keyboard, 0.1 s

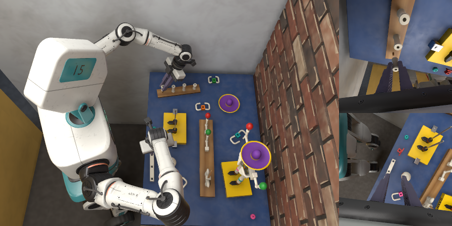R -43 1258 438, -5 99 15, 95 0 30, 34. L -18 1395 843, -41 89 -20, 44 1 -90, 16. Base. Camera 1474, 1 90 44, 100 -1 0

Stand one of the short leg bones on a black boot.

L> d5 r19 s10 q4 x16
